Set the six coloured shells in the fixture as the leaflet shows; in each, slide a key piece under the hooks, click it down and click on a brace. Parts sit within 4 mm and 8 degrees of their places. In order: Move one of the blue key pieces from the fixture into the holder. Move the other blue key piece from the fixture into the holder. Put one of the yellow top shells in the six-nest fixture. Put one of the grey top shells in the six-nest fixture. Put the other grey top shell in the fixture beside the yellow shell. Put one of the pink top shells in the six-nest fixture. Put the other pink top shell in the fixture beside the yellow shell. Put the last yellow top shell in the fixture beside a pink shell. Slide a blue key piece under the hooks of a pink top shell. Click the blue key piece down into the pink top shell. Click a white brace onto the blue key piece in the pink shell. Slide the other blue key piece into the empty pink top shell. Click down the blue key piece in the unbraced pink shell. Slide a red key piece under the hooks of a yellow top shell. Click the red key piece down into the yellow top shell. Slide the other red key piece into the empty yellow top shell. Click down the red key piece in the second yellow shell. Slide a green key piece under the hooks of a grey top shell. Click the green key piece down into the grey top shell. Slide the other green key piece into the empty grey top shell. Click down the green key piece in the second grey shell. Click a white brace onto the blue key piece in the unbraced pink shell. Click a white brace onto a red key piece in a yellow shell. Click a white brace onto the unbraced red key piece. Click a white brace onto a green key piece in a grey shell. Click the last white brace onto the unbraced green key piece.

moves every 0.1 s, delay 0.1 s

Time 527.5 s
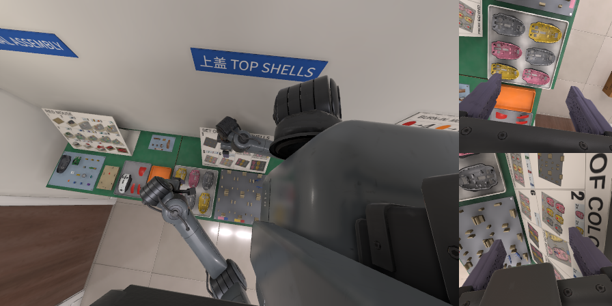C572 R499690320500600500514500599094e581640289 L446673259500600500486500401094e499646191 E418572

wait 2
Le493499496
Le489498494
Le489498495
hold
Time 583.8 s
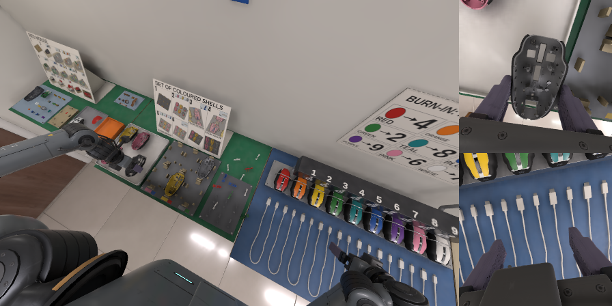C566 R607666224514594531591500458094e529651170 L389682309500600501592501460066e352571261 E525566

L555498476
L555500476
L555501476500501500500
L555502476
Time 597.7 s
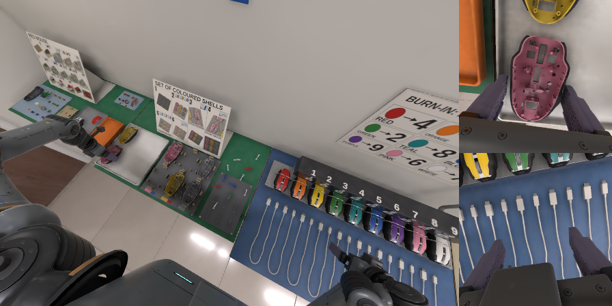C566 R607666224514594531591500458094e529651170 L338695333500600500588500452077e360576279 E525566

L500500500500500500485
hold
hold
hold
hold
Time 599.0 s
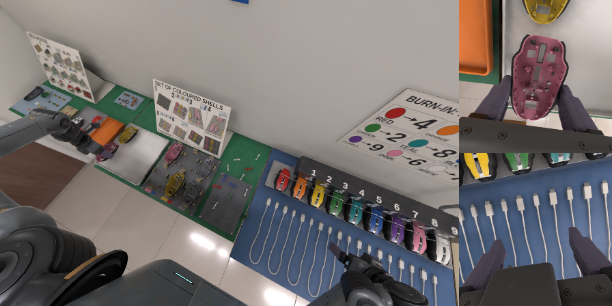C566 R607666224514594531591500458094e529651170 L341685331500600500588500452066e356572272 E525566

L544494481
L552495477500499499500
L555496476500499499500e494498482
L555498476500499499500e495500487
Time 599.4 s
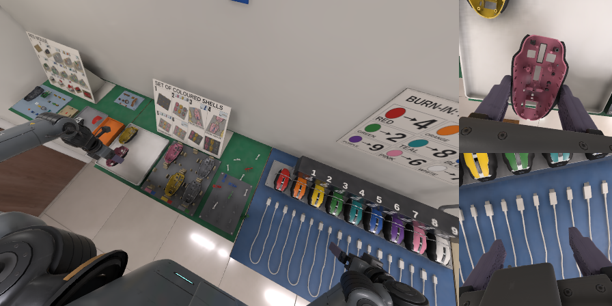C566 R607666224514594531591500458094e529651170 L359682323500600501588501453065e353569265 E525566

L555500477500499499500e497499494
L555502476500498499500e500501501
L555504476e503503506
L554505476
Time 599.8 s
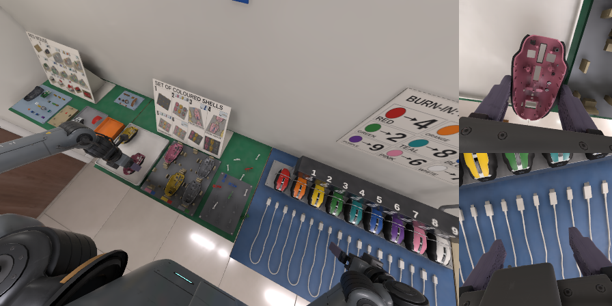C566 R607665224514594531591500458094e529651170 L384682313500600501589500455065e352569261 E525566

L550506479500499500500
L544507481
L533505486
L521504490
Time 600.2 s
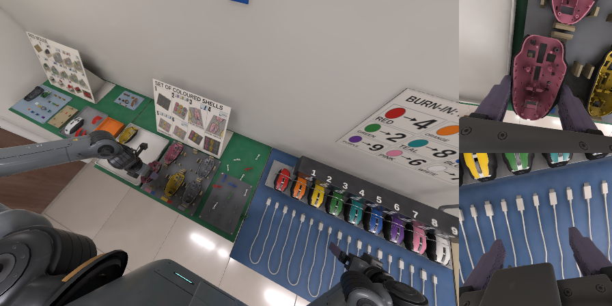C566 R607666224514594531591500458094e529651170 L405685304500600501590501456065e355571269 E525566

L509502495
L502500499
L500499500500499499500
hold
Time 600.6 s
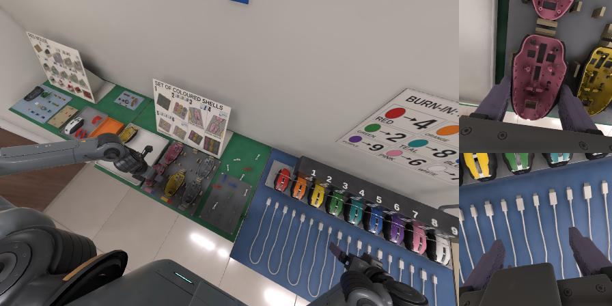C566 R607666224514594531591500458094e529651170 L409686302500600501590500456065e356572272 E525566

L500500500500500500500
L500501500
L500506500500500501500
L500511499
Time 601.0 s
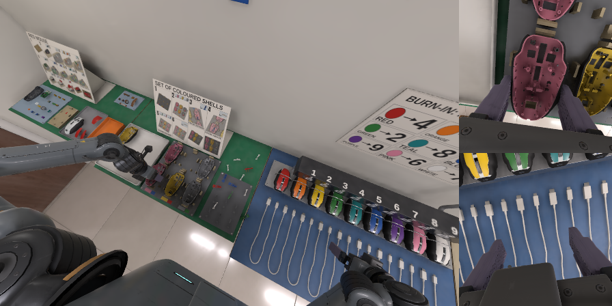C566 R607666224514594531591500458094e529651170 L409687302500600501590500457065e357572273 E525566

L500512499
L500511500
L500510500
L500508500
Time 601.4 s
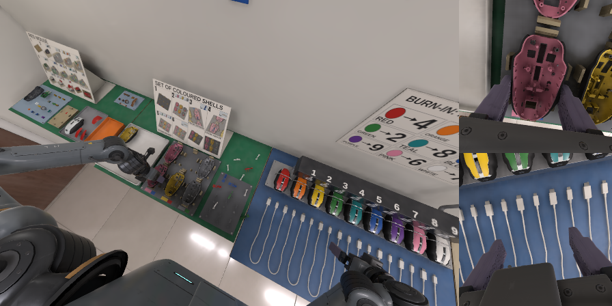C566 R607666224514594531591500458094e529651170 L409692301500600501590501457065e358573275 E525566

L500504501
hold
hold
L500500500500500500512
hold
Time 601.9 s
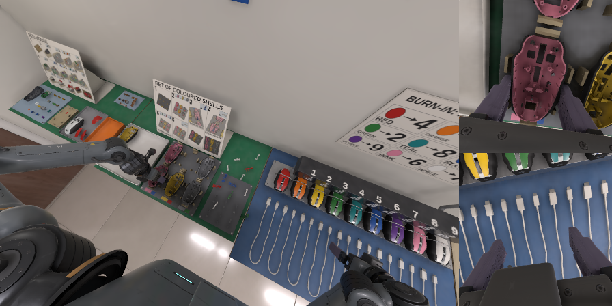C566 R607666224514594531591500458094e529651170 L409693302500600501590500457065e358574276 E525566

hold
hold
hold
hold
L500495500
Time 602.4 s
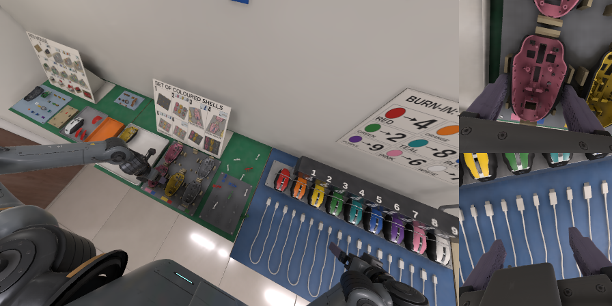C566 R607666224514594531591500458094e529651170 L409693302500600501590500457077e358574276 E525566

L500486500
L494483506
L485489517
L475493529
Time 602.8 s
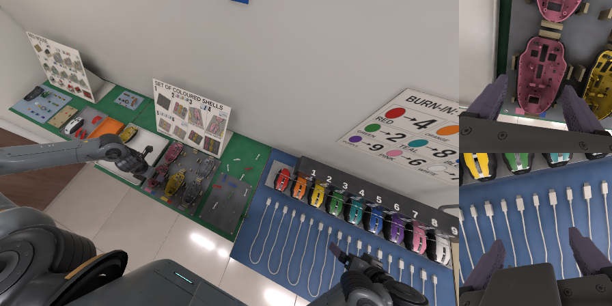C566 R607666224514594531591500458094e529651170 L407688304500600501590500457077e357572273 E525566

L468493538
L465494542
L464495543
L464496543
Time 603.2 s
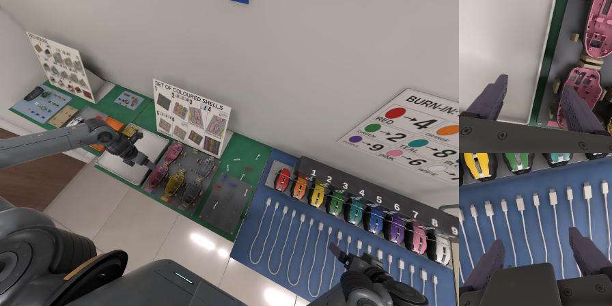C566 R607666224514594531591500458094e529651170 L391685323500600501590500457077e357571273 E525566

L463497543
L464499542
L464501542499500501500
L464502543e521505529
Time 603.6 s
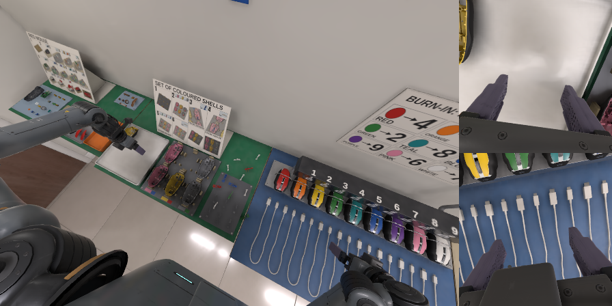C566 R607666224514594531591500458094e529651170 L377684339500600501590500457077e360573278 E525566

L464502543
L465502542
L467506536
L474506529
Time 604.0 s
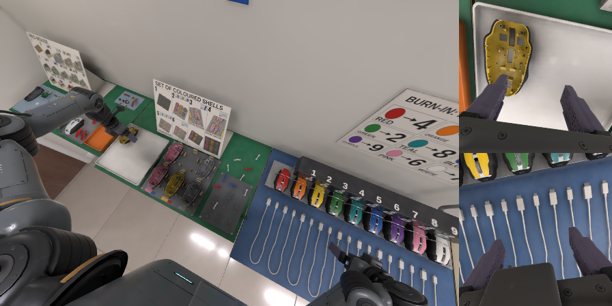C566 R607666224514594531591500458094e529651170 L361686358500600500590500456077e371577293 E525566

L482505521e534519524
L490503513
L495500506
hold
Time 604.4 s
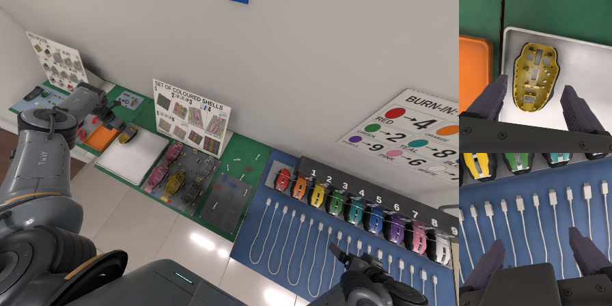C566 R607666224514594531591500458094e529651170 L355687366500600500590500456077e386585303 E525566

hold
hold
L498509494500501500500
L495517489500502500500
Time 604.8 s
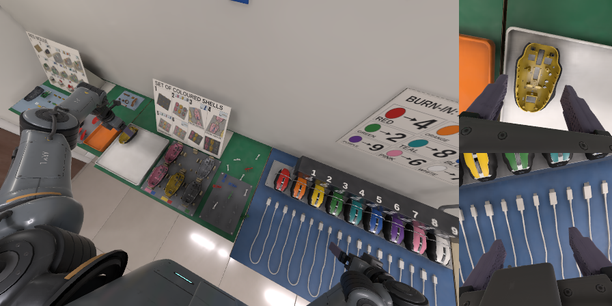C566 R607666224514594531591500458094e529651170 L354688365500600500590500456077e386586303 E525566

L496518491
L499514498
L500508501
hold
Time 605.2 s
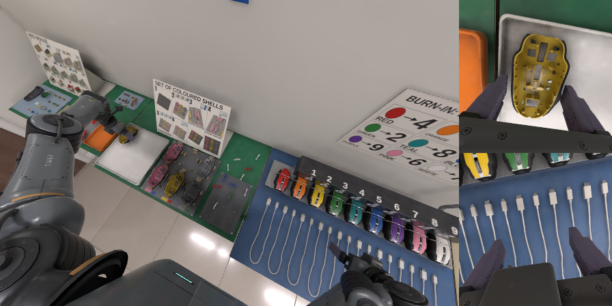C566 R607666224514594531591500458094e529651170 L353694363500600500589500455077e386589302 E525566

hold
hold
L501500500500500500485
hold
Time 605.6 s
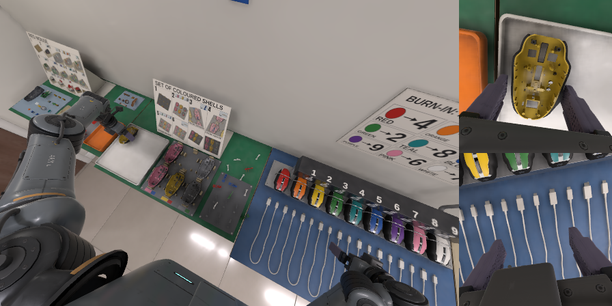C566 R607666224514594531591500458094e529651170 L353694363500600500589500455077e387590302 E525566

hold
hold
hold
hold
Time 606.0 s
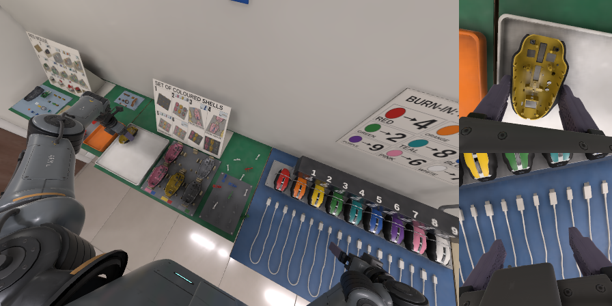C566 R607666224514594531591500458094e529651170 L353695363500600500589500455067e386590302 E525566

L500499500
L500493500
L499485500500500500496
L499479501
L502477499
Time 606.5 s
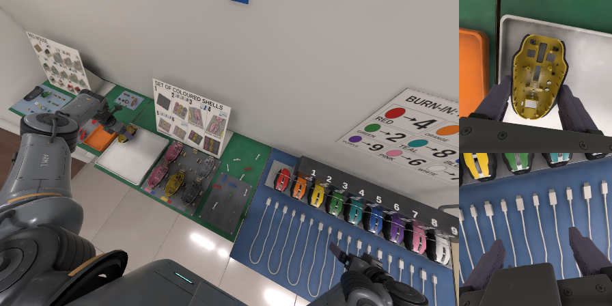C566 R607666224514594531591500458094e529651170 L353691363500600500589500455066e384587302 E525566

L516484493
L531492487
L543495481
L551495478500500499500
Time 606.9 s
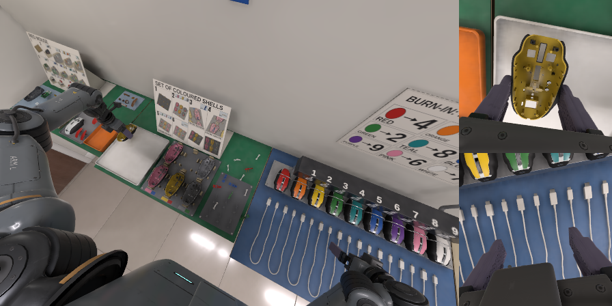C566 R607666224514594531591501458094e529651170 L360684360499600500589501455066e375578296 E525566

L554496477
L555497477
L556498476500499499500
L555499477
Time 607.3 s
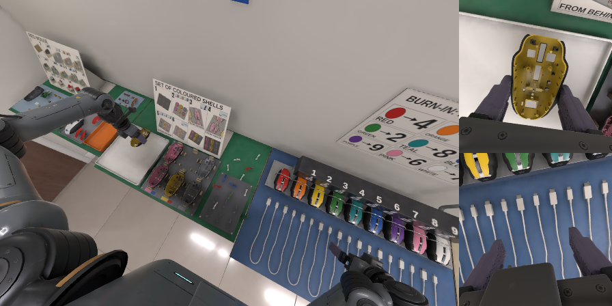C566 R607666224514594531591500458094e529651170 L383682350500600501589501455066e367574289 E525566

L554500476
L555501477
L554503477e511500513
L554503477
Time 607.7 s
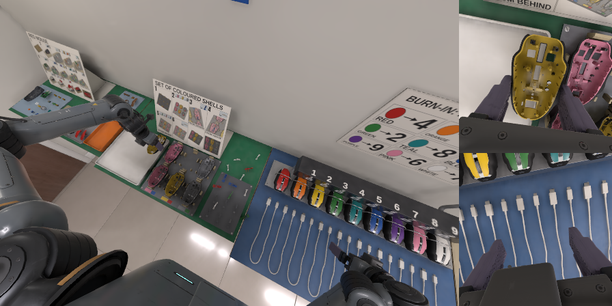C566 R607666224514594531591500458094e529651170 L407682340500600501590500456066e368575290 E525566

L554503478
L554505477500499500500
L549506478
L543506481
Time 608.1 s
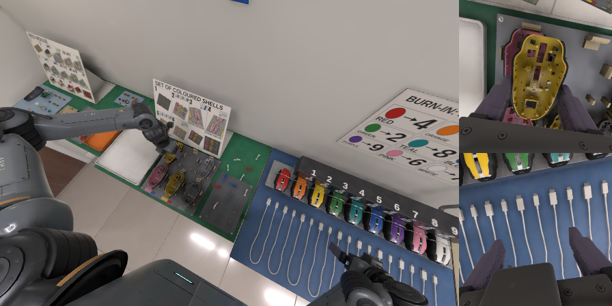C566 R607666224514594531591500458094e529651170 L431684329500600501590501456066e376576298 E525566

L532504487e521505515
L521502492500500499500e514500510
L510501496e508500505
Le502501501
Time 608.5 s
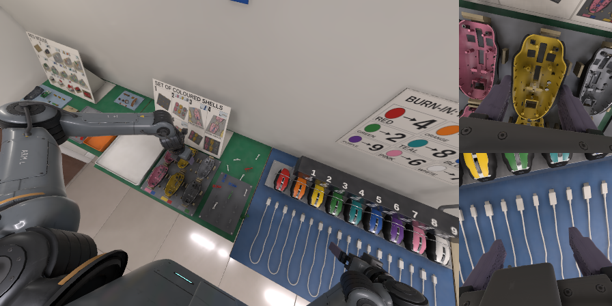C566 R607666224514594531591500458094e529651170 L446686323500600501590500457066e385579304 E525566

hold
L500500500
hold
L501505500
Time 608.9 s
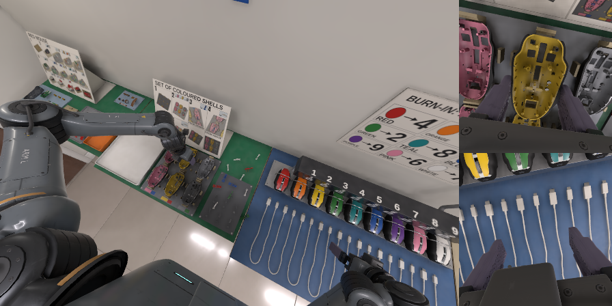C566 R607665224514594531591500458094e529651170 L447686323501600501590500457066e385579304 E525566

L501511500500500501500
L500513499
L500511500
L499509500
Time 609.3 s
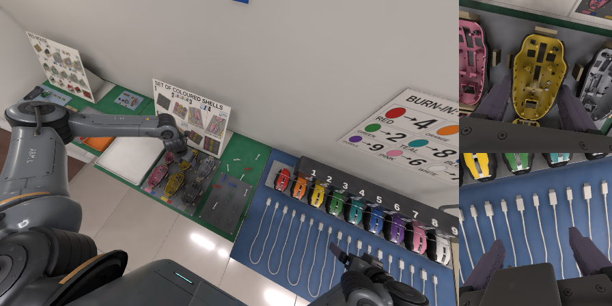C566 R607665224514594531591500458094e529651170 L447691323500600501590501457066e387581305 E525566

L499508500
hold
L501501500
hold
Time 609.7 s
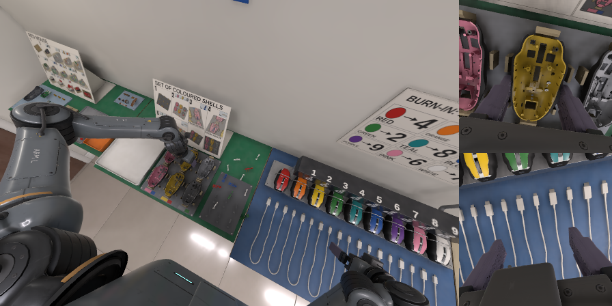C566 R607665224514594531591500458094e529651170 L447693323500600501590501457065e388582305 E525566

hold
L500500500500500500512
hold
hold
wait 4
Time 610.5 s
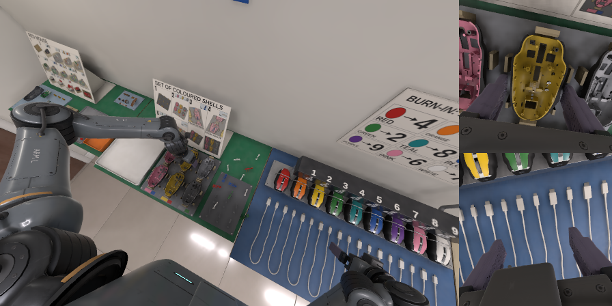C566 R607665224514594531591500458094e529651170 L447693323500600501590501457077e388582305 E525566

L500496500
L500491500
L500487500
L500487500
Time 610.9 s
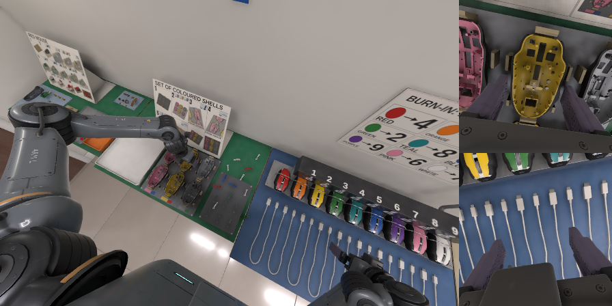C566 R607665224514594531591500458094e529651170 L447691323500600501590501457077e387581305 E525566

L500492500
hold
hold
hold
L513497494500490500460
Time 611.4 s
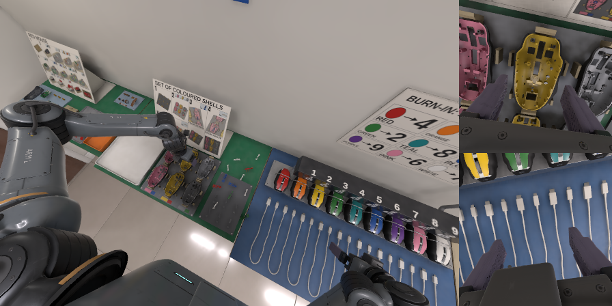C566 R607665224514594531591500458094e529651170 L447687322500600501590501457077e386580305 E525566

L528495486500479500460
L541494480500472500460
L546495477499468500460
L548496476499465500466e541508517
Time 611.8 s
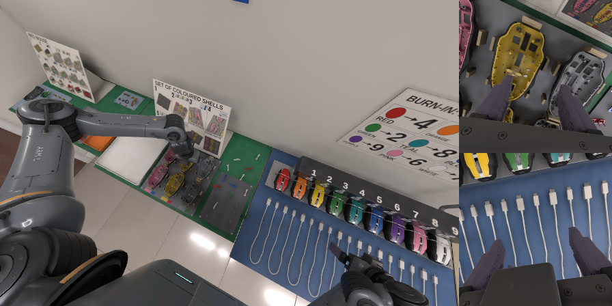C566 R607665224514594531591500458094e529651170 L457685317500600501598500483058e393582308 E525566

L548497475500464500500
L549499475500464500500
L549502475499465500500e550510510
L549504475500465500500e555505508
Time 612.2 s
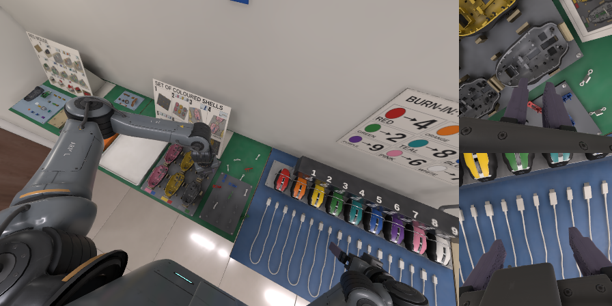C566 R607666224514594531591500458094e529651170 L479684306500600501593500536024e412587315 E525566

L547504477500465500500e555500505
L544506478500467499500e549504500
L538507481500471499500e541509496
L528506485500479500500e532505496
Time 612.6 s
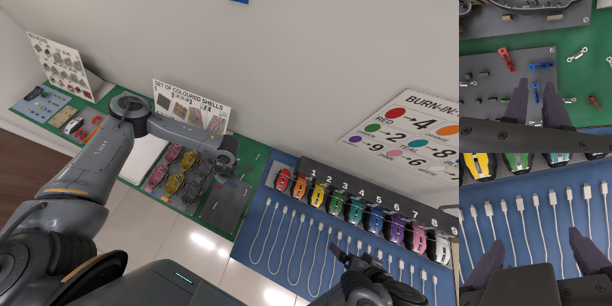C566 R607666224514594531591500458094e529651170 L502687295500600500559500581024e440590316 E525566

L519503490500486500500e523498498
L509501496500493500500e513496499
hold
L500500500
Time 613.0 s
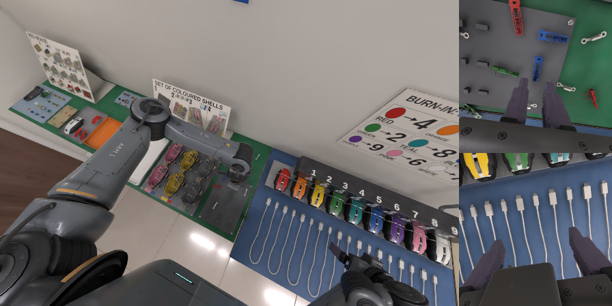C566 R607665224514594531591500458094e529651170 L509688291500600500543500590024e447589315 E525566

hold
L500502500500500499490
L496509502500499500500
L493515504500498500500
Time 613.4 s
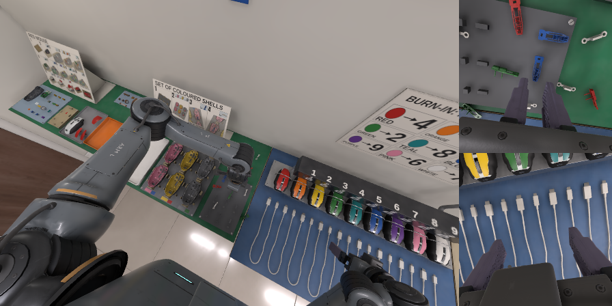C566 R607666224514594531591500458094e529651170 L509689291500600500544500590024e446590315 E525566

L495515502
L498511500
L501506500
hold
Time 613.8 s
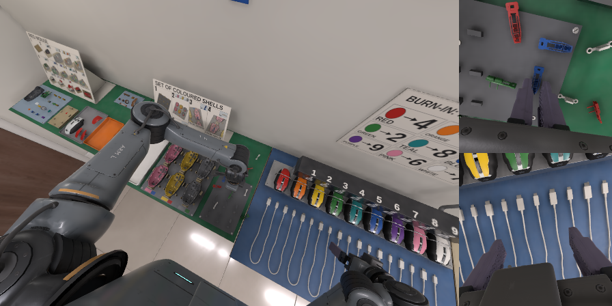C566 R607666224514594531591500458094e529651170 L507695292500600500542500591014e445593314 E525566

hold
hold
L499500500500500500486
hold
hold
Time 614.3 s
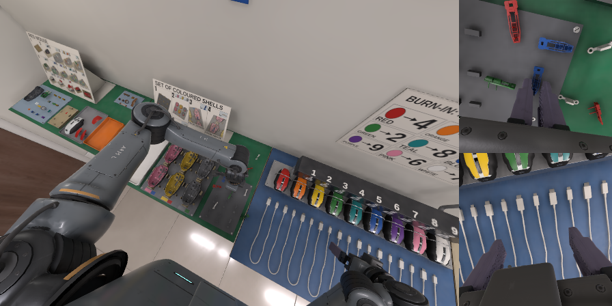C566 R607666224514594531591500458094e529651170 L507695292500600500542500591014e445593314 E525566

hold
hold
hold
L500496500
L500489500
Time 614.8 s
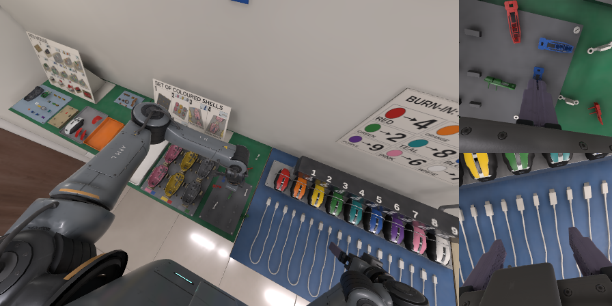C566 R607666224514594531591500458094e529651170 L507695292500600500542500591001e445593314 E525566

L501482501
L501476501
L490479502500496500500
L473488504500488500500
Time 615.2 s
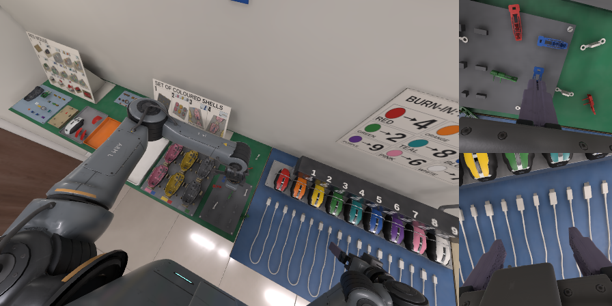C566 R607666224514594531591500458094e529651170 L507687292500600500542500591001e444589316 E525566

L457493508500480501500e457493504
L444494510499474501500e443491501
L439495511499471500500e434493495
L437497511500470500500e431495488
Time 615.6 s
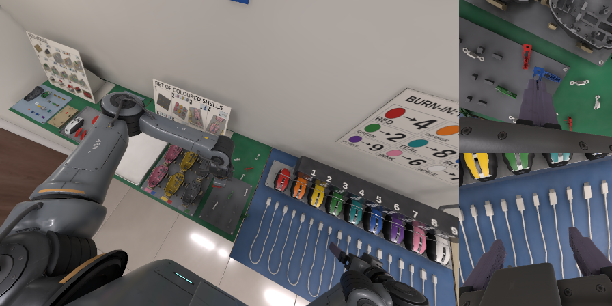C566 R607666224514594531591500458094e529651170 L490683295500600500515500599001e426586317 E525566

L437498511500470500500e431491482
L437498511500471500500
L438500511500471500500
L437502511500471501500
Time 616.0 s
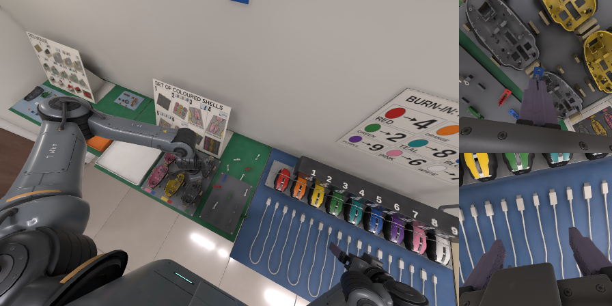C566 R607666224514594531591501458094e529651170 L462682301501600500469500595001e395582309 E525566

L437503511500470500500
L437504511500470500500
L440505511500472500500
L446505510500475500500
